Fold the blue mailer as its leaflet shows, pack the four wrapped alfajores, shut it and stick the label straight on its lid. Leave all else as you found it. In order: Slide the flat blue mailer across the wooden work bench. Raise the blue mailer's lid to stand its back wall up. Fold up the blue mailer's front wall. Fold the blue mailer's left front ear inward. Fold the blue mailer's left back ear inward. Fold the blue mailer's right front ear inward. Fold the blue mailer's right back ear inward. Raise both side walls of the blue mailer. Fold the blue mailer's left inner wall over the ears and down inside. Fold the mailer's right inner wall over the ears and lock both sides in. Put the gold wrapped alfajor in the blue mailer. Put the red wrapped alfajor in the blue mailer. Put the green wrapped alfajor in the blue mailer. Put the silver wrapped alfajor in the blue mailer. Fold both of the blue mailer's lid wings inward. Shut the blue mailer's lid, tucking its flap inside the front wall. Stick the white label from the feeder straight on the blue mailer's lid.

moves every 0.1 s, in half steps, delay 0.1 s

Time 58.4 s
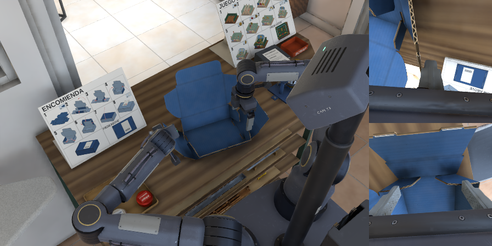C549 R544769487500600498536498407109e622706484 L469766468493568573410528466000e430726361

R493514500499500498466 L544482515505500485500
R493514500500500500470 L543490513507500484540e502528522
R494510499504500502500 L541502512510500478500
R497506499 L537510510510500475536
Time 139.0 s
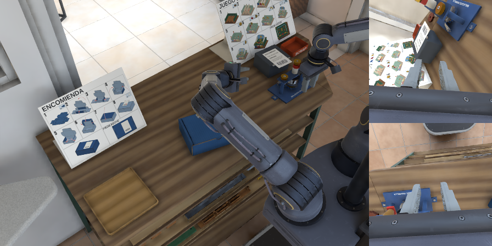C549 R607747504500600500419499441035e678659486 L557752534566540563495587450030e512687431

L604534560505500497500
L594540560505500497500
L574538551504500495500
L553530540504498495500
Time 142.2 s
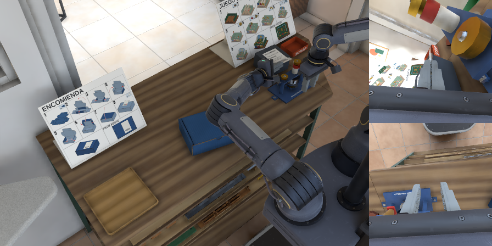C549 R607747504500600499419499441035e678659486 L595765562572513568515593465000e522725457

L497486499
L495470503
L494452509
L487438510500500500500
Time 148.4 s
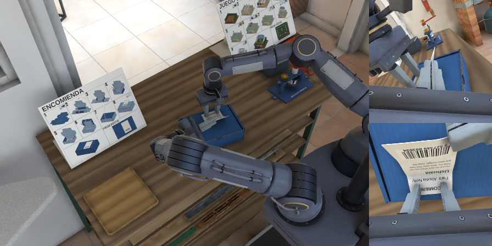C549 R516771495500600500407500464035e593700500 L517757475580509560545556431000e494695391

hold
hold
hold
L502498499
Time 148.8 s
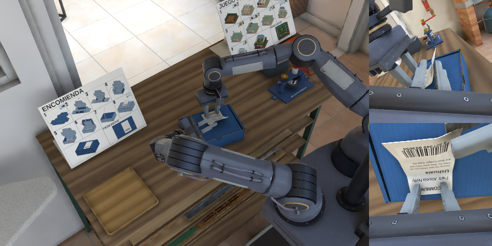C549 R516771495500600500407500464035e593700500 L517757475580509560545556431013e494695392

L492496491
L479492482
L466486472
L458482470500498500504
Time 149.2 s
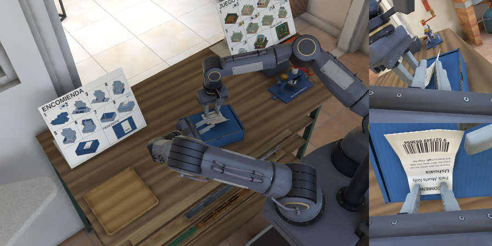C549 R516771495500600500407500464035e593700500 L514756473580509560545556431013e494694391

R505494497 L444474474500486500500
R507484489 L432468481500474500508
R516482462 L420464481500470500500
R524488440 L415464480500468500508
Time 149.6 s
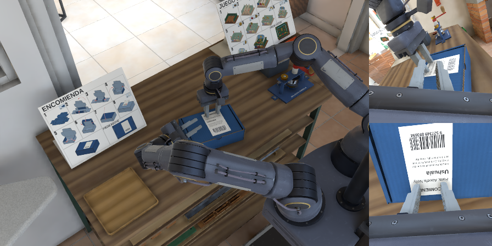C549 R517769493500600500406500465035e594699500 L500751467571510569554556437021e495691385

R522502451 L416464482500468500500
R513514475 L428468486500468500504
R507518493 L444476490500468500500
R503512498 L461482491500470500500
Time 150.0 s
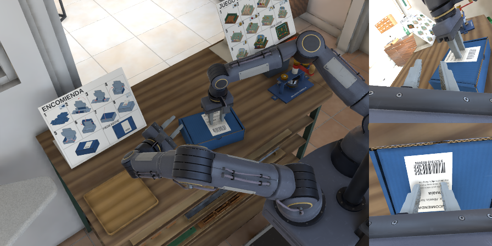C549 R520770485500600500407500464035e595695500 L482744464553510584568556451030e498687378

R502494496 L482488494500480500500
R505482490e501500502
R515480467 L502498499
R524490447
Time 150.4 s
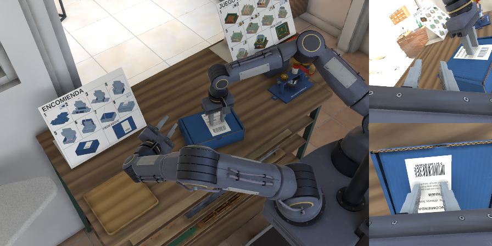C549 R520769483500600500406500465035e596695500 L478742463542510590573555460030e500684375

R519504458
R511516479
R505520492
R503516498
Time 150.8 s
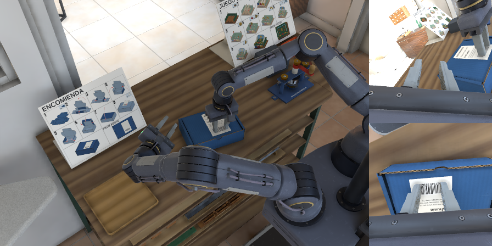C549 R524771475500600500407500464035e596693499 L478742463542510590573555460030e500684375

hold
hold
hold
R504490500500500500503 L503498501
R506470501500500500505
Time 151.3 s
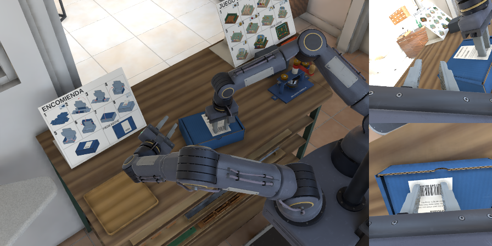C549 R523771475500600501407500464035e596693499 L478742463542510590573555460030e500684375

R511444503
R523428507e526470505
R544426515500500500503
R564430524500500500505
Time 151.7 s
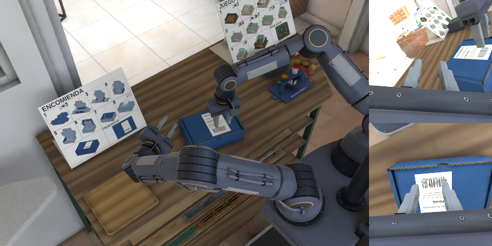C549 R526761476500600501407500464040e600688499 L478742463543510590573555460030e500684375

R579442529
R587450531499500498503e581462525
R581460528
R570466525
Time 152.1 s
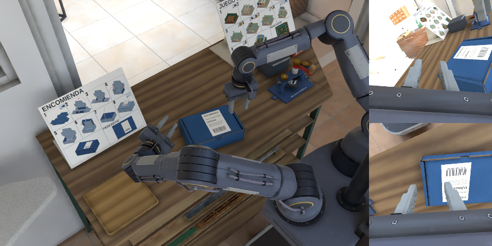C549 R541748482500600501407500464048e616678504 L478742463543510590573555460030e500684375

R554474518
R542480514
R523488507
R508496502500500500503
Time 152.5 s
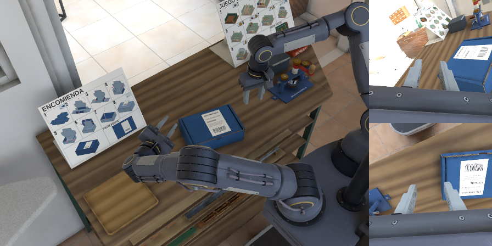C549 R553743487500600500407500465048e629672505 L478742463543510590573555460030e500684375

hold
hold
hold
hold
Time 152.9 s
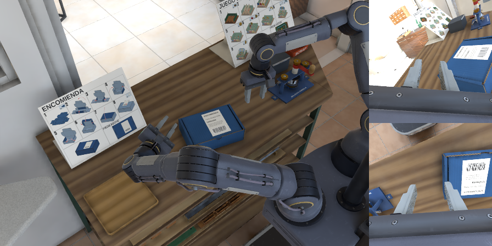C549 R554742487500600500407500465049e629672505 L478742463543510590573555460030e500684375

hold
hold
hold
hold
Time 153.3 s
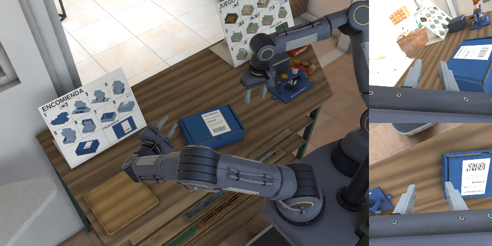C549 R554742487500600500406500465051e629672505 L478742463543510590573555460030e500684375

hold
hold
hold
hold
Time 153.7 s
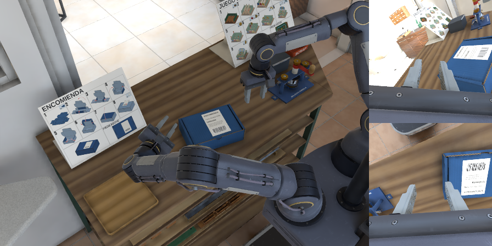C549 R554742487500600500406500465051e629672505 L478742463543510590573555460030e500684375

done
